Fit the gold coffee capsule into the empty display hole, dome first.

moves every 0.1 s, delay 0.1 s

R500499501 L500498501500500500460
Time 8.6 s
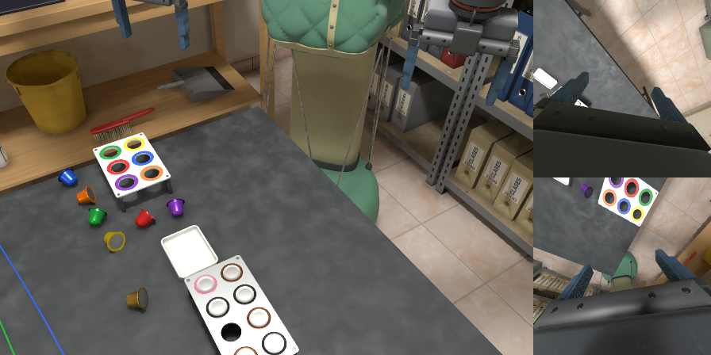C545 R448609450500600500406500534110e357570535 L567603399500600500594500466110e684568442

L497499500500499500460
L492500499501497501460
R499499502 L484502495502493501471
L475504491503490502500
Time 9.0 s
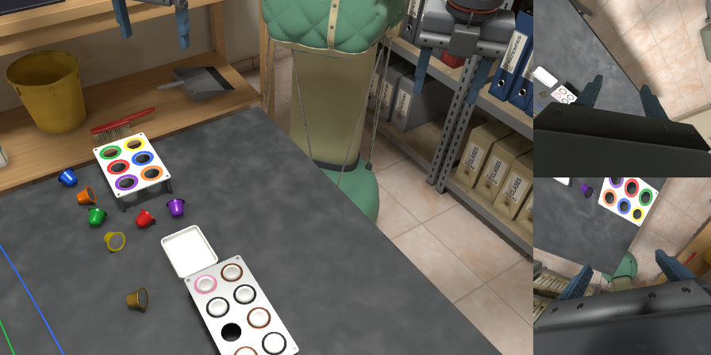C545 R449609450500600500406500534110e357570535 L565604398499600501595501469057e683567441

L466507487504486503500
L460510485504483503500e466497475
L458511484504482504500e465497476
L458512484505481504500e463499476
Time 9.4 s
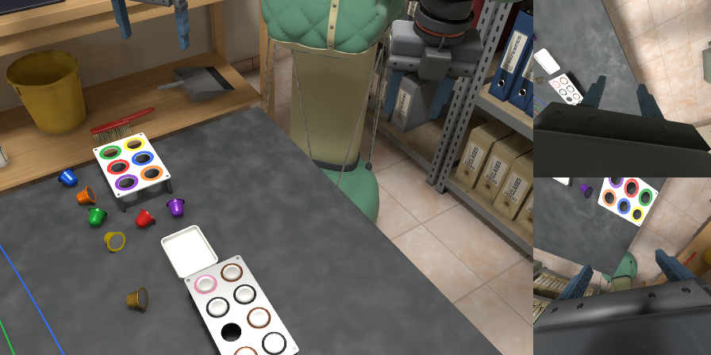C545 R448609449500600500406500534110e357570535 L551608391495600507599506490056e673566434

L458513484505481504500e464502477
L459513484505482504500
L459514484504482504500
L459516484504481504500
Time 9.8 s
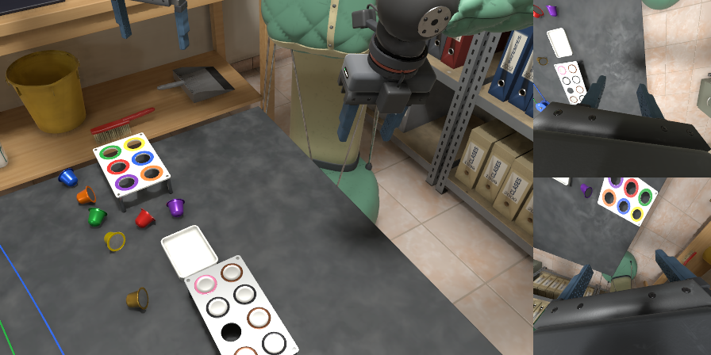C545 R448609450500600500406500534110e357570535 L533614384487598512598511517056e660566425

L459516484505481505500
L459517484505481505500e465507483
L460517485504482504500
L460518485504481504500
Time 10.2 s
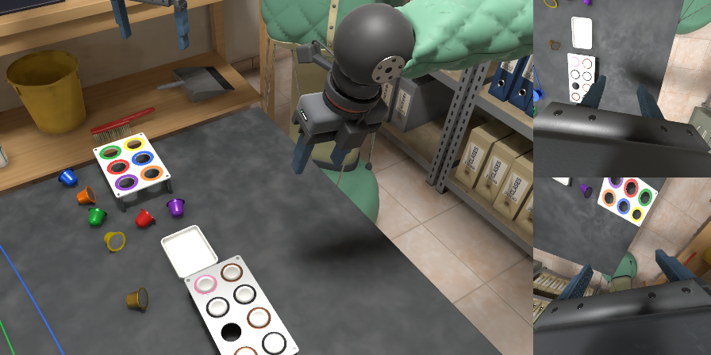C545 R448609450500600500406500534110e357570535 L516622377478597515589513544056e647568419

L460518485505481505500
L461518484505482505500
L460520484505481504500
L461520485504481504500
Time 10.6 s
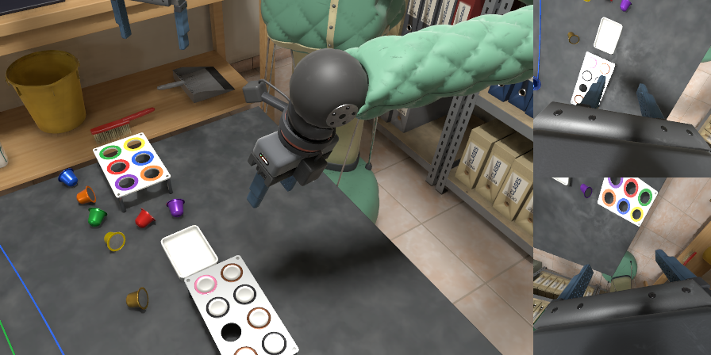C545 R448609450500600500406500534110e357570535 L499630370469594515573513567056e634572413

L462520486504482504500e465512490
L463521486504482505500
L463522486504481505500
L464523485505481504500
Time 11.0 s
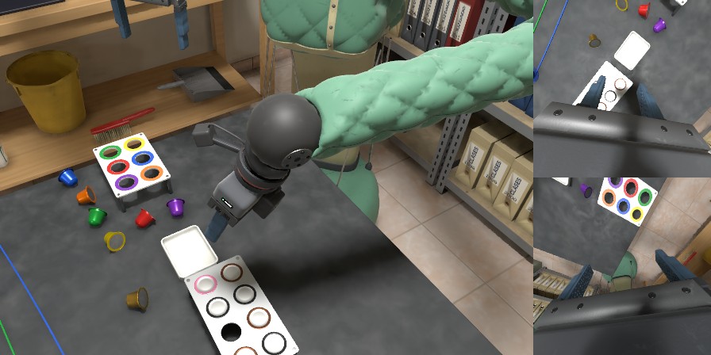C545 R448609450500600500406500534110e357570535 L482640364460591512551511585056e621576409

L463524486505481504500
L463526486505481504500
L465527487504481504500
L467528488504482504500
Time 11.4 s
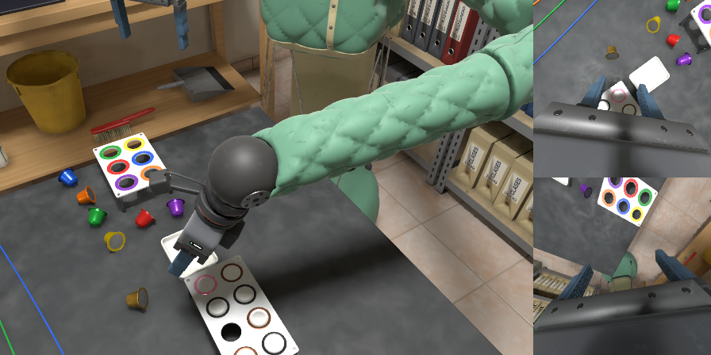C545 R448610450500600500406500534110e357570535 L466651357454588507526506596056e608583407

L472528491504483504500
L480524494503486504500e473516498
L487518496502489503500e479512499
L493511498501493502500e484512499
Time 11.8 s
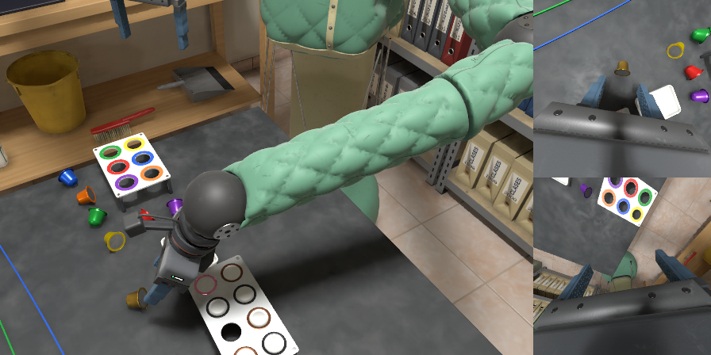C545 R448610450500600500406500534110e357570535 L455663354448586501504501600056e597588406

L497506500500496501500
L500503501
L501501501
hold
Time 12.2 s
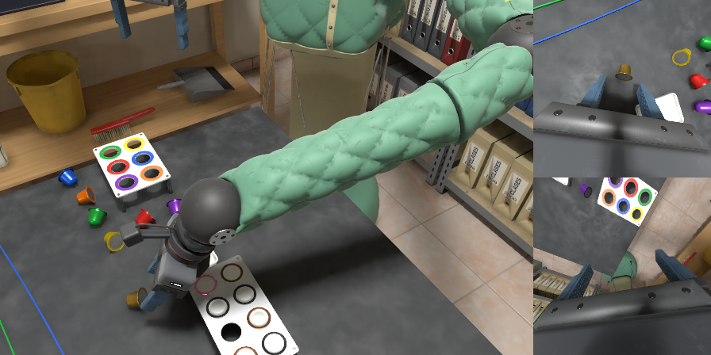C545 R448609450500600500406500534110e357570535 L453666353447585499498500600056e595589405

hold
L501498501
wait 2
L502497501
L502496502
hold
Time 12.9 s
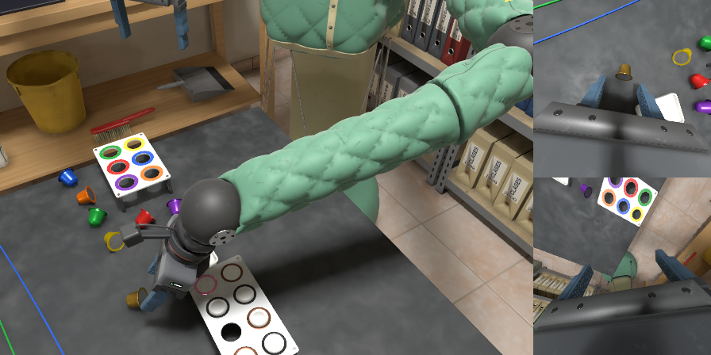C545 R448609450500600500406500534110e357570535 L453666353447585499499500600056e595589405

L502498501
hold
hold
L499502501
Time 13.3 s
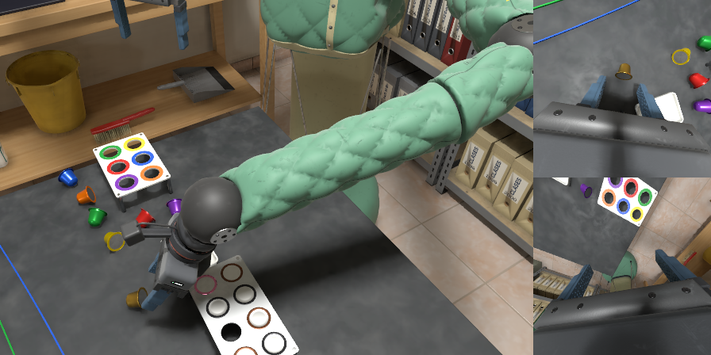C545 R448609450500600500406500534110e357570535 L454665353447585499499500600056e596589406

L497506502
L494513503
L493519503
L494518503
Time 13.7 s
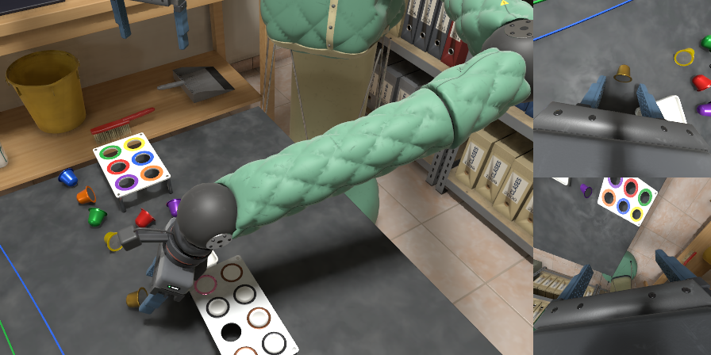C545 R448609450500600500406500534110e357570535 L451670354447585499499500600056e594591405

L497513501
L499506501
L500502501
hold
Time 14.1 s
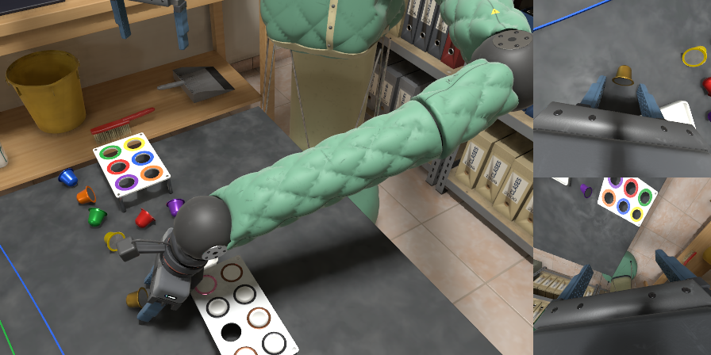C545 R448610450500600500406500534110e357570535 L450675354447585499499500600056e591595405

hold
L501498501500500500478
hold
hold
hold
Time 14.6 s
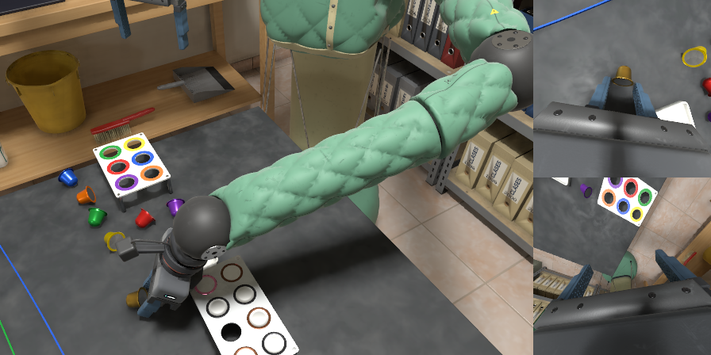C545 R448609450500600500406500534110e357570535 L449675354447585499499500600036e591595405

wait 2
L501493501
L502488500500500499500
L503483500499501495500
L504480500499502490500
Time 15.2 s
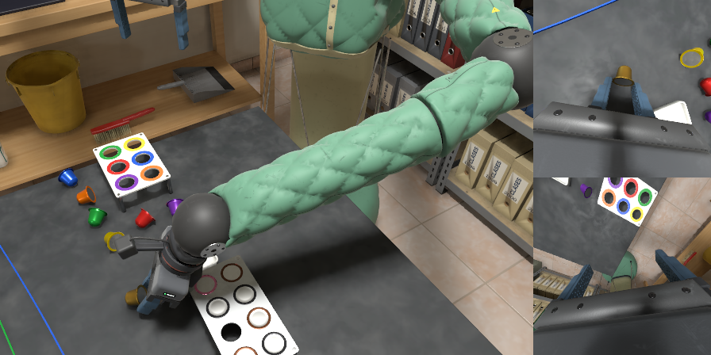C545 R448610450500600500406500534110e357570535 L450673354448585499499500600036e591594405

L505475499498503485500
L508473497498503483500
L511472496498503482500
L515474494498503481500
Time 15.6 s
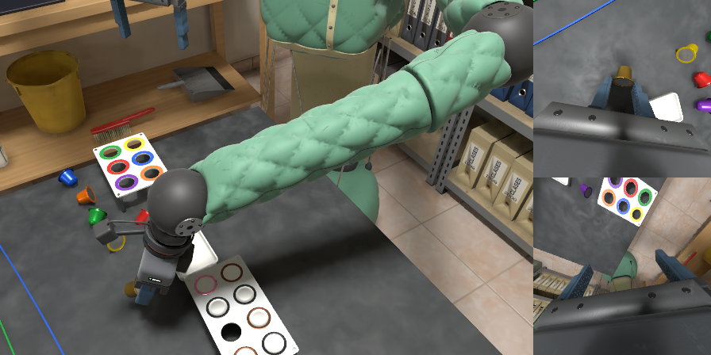C545 R448609450500600500406500534110e357570535 L451664354465594499503502600036e584583406

L518477493498503481500
L521479491498503481500
L523483490498503482500e469489507
L524486490498504482500e468491507
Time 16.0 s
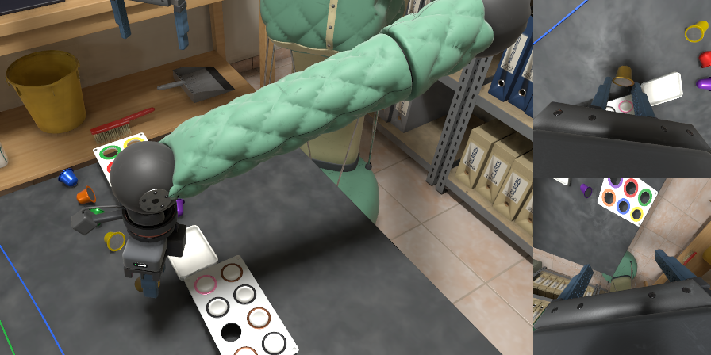C545 R448609450500600500406500534110e357570535 L458655350491600497508503600036e575573409

L525489490498504481500
L526492489498503481500
L527494488498503481500
L526497488498503481500
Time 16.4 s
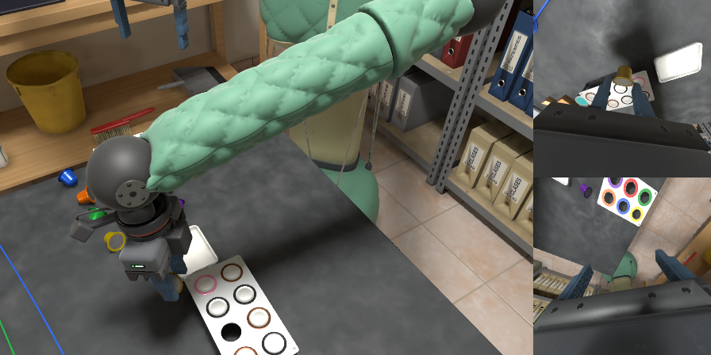C545 R448609450500600500406500534110e357570535 L468651346517598495514503599036e566567412

L527499489498504481500
L525501490498504482500
L525503489497503482500
L523505490497503483500
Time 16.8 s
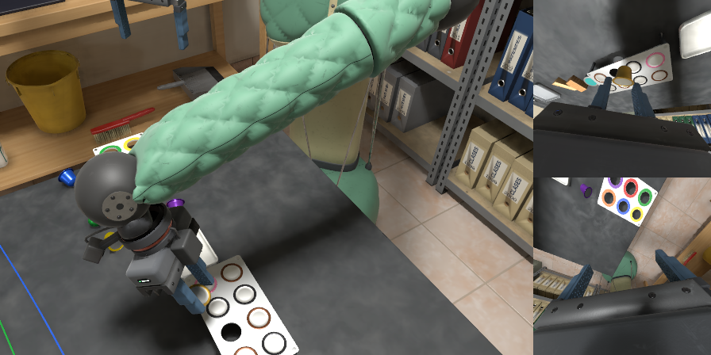C545 R448610450500600500406500534110e357570535 L479651340542590491519501598036e559566414

L520505492498503485500
L516504494499502488500
L511503496499501492500
L507501498499501495500
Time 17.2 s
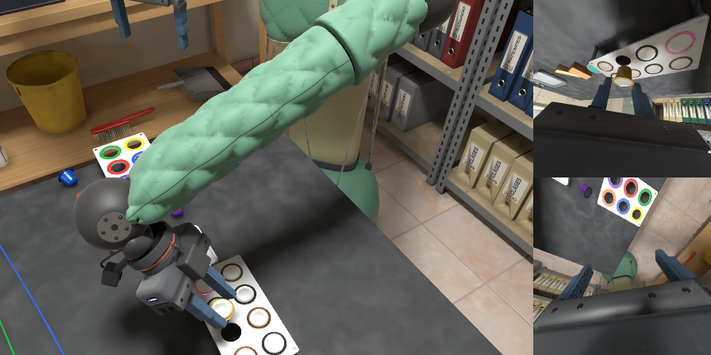C545 R448610450500600500406500534110e357570535 L486653336560579487523499597036e553569415

L504500500
hold
L502499500
hold
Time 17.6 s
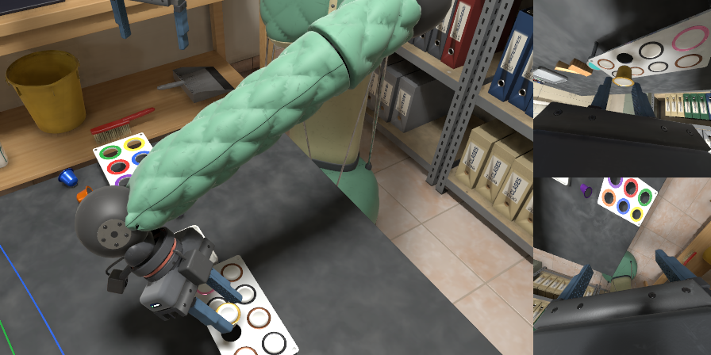C545 R448609450500600500406500534110e357570535 L488654336563576485524499597036e551570415

hold
hold
L502503501
L502507501
L502513500
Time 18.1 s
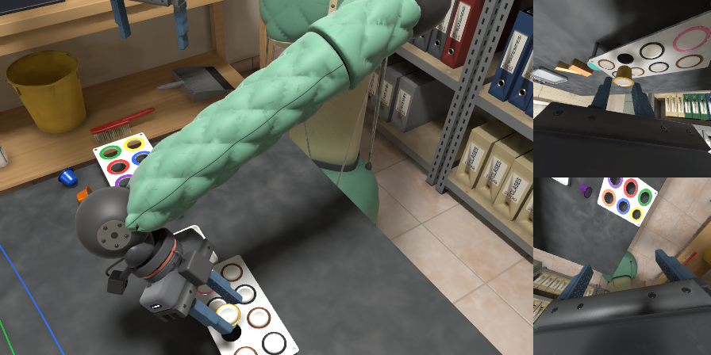C545 R448609450500600500406500534110e357570535 L488655335563576485524499597036e551570415

L502517500
L502517500
L501512500
L501507501
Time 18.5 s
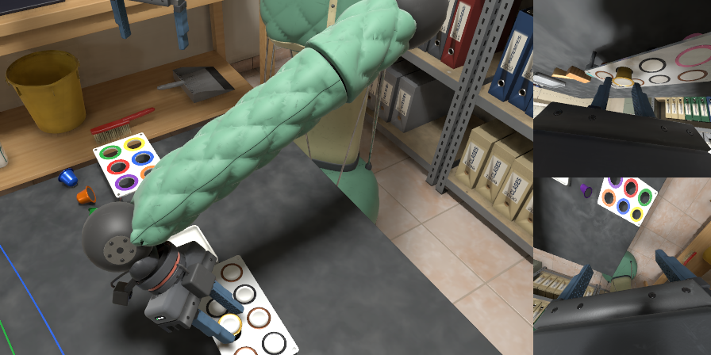C545 R448610450500600500406500534110e357570535 L488661335563576485524499597036e550574415

L502504502
L502501501
L502500501
hold
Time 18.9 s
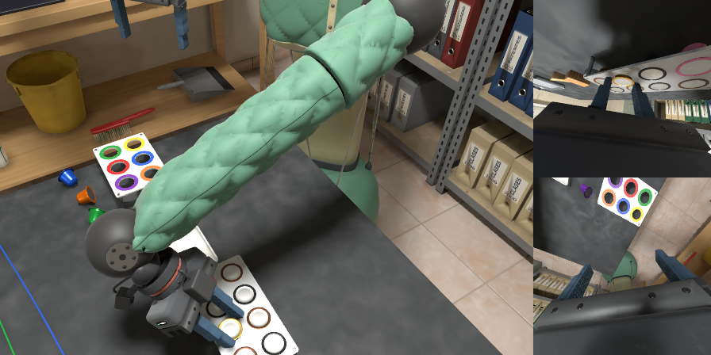C545 R448609450500600500406500534110e357570535 L488664335563576485524499597036e550576415

hold
hold
L501498501500500500509
hold
hold
